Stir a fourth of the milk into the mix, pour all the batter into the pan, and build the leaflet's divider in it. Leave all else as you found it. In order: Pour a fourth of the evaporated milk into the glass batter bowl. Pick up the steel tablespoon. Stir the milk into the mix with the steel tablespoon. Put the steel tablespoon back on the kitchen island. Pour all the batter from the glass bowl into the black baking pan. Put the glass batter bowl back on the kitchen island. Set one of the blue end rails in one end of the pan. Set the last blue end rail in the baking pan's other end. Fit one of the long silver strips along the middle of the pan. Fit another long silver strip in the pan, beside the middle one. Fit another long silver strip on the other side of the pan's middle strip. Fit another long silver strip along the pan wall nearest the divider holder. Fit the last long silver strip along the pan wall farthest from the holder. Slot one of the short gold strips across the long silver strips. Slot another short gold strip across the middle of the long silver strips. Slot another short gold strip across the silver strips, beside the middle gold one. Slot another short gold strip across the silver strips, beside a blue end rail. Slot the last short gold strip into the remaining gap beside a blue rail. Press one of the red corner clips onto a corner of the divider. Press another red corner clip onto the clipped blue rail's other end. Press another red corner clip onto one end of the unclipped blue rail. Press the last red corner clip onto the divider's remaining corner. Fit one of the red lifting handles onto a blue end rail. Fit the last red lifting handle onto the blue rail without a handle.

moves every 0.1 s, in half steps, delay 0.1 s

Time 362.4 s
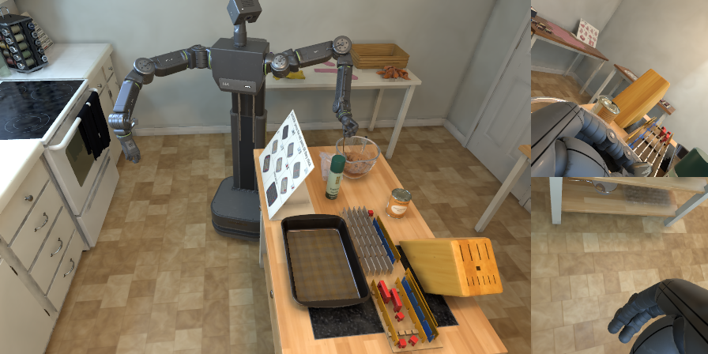C540 R350733568463585536563552442030t513518605i520560605m505561605r492534555l482533550e363655631 L594695564447520418416496554000t511466603i520459605m506457605r491464547l482464543e599636665

L519498413
L543498423t504466479
L541496450
L524498477t503465478m499512493
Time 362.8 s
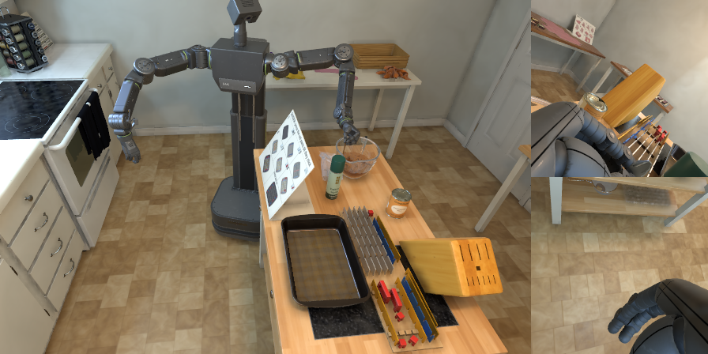C540 R350733568463585536563552442030t513518605i520560605m505561605r492534555l482533550e363655631 L595695549446521419416496555000t512467603i520458605m505458603r491464547l482464543e601642656

hold
hold
hold
Li493522486m500510494
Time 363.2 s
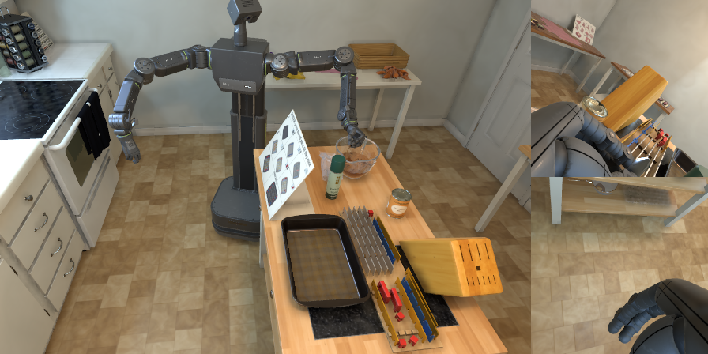C540 R350733568463585536563552442030t513518605i520560605m505561605r492534555l482533550e363655631 L598695545446521418416495554000t513467604i520458605m504459603r491464547l482464543e601644654

L500498500498500499500
L514498500
L547496496497500498500
L575496504
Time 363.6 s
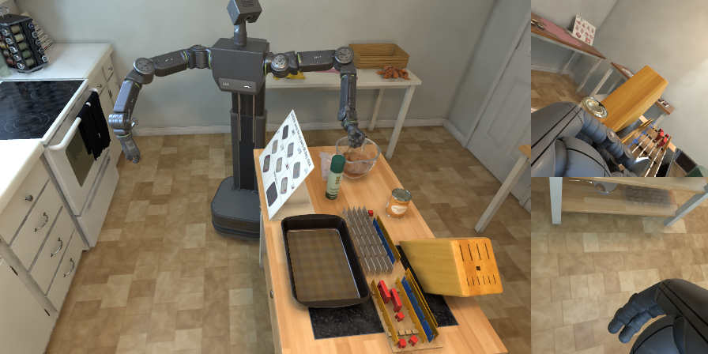C540 R350733568463585536563552442030t513518605i520560605m505561605r492534555l482533550e363655631 L598695545446521418416496554000t513467604i520458605m504459603r491464547l482464543e601644654

L590496523
L582498551i493524485m500508495
L561498576
L530498592t499465477m500507496
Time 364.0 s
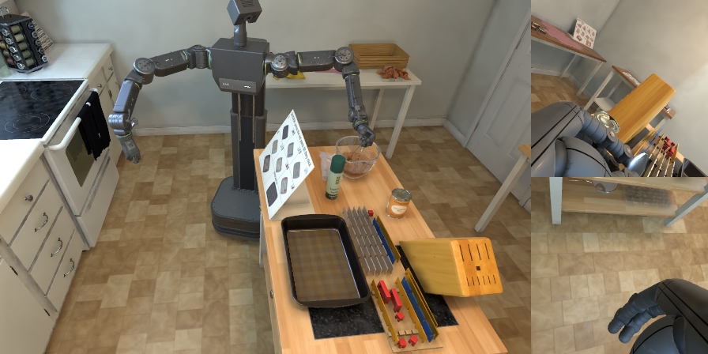C540 R350733568463585536563552442030t513518605i520560605m505561605r492534555l482533550e363655631 L612695548446520418416497554000t515467604i520457605m504461603r491464547l482464543e601644655

L498496598
L466496589e489466559
L438498574t500466478i493524485m499510494
L417498547t500467479m499512492
